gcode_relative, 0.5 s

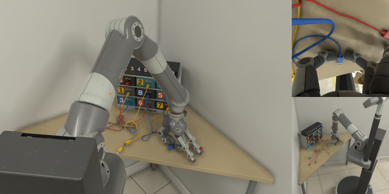R 510 -250 4, -5 2 -100, -51 -86 1, 16, tips 0 -21 157, 30 124 157, 0 18 160, -30 125 157. Base. Camera -419 -239 955, 80 10 -59, 12 -99 -1

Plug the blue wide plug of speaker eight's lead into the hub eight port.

G91 G1 X0.1 Y0.6 Z-2.1 A0.0 B0.0 C0.0 S7.6
M100 (thumb) 0.0 4.6 0.5
M100 (middle) 0.0 -5.1 0.6
